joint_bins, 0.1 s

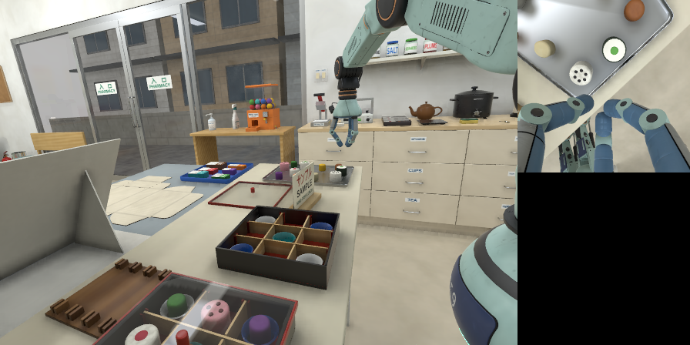R joints 64 53 56 7 68 101, 282 -590 140, 0 1 -100, -98 -22 0, 9, tips 0 -21 147, 7 4 147, -8 4 147. Torso joints 290. Base. Camera 206 392 320, 38 -88 -27, -92 -38 -7

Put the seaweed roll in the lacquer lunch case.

129 143 106 128 135 133 16 128 128 128 128 128 128 128 128 128 128 128 128 128
